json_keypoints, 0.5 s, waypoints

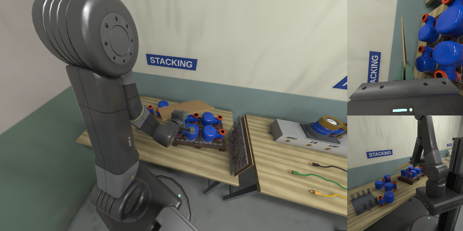R 82 -451 265, 13 -94 -32, -36 26 -90, 3. Base. Head -53 49. Camera -124 -64 751, 39 -52 -76, -80 -60 0
{"arm": {"points": [66.7, -338.4, 303.5, 86.1, -454.0, 275.1, 77.9, -448.1, 254.7]}, "base": [0.0, 0.0, 0.000], "head": [-0.925, 0.856]}

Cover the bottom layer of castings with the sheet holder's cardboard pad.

{"arm": {"points": [29.3, -354.0, 261.4, 11.5, -472.2, 246.1, 8.0, -467.3, 226.6]}, "base": [0.0, 0.1, 0.000]}
